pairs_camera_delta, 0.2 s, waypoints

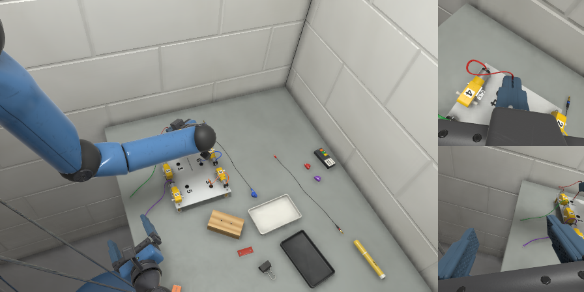R -233 225 895, -47 -50 73, 79 -61 8, 94. L -156 -46 1132, -50 -11 86, 74 -58 35, 1. Base. Camera 983, 8 -61 -79

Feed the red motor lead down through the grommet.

R: position x=+0 y=+0 z=+0 | L: position x=+0 y=+0 z=+0 grip=-1 | base forward=+0 left=+0 turn_left=+0.0
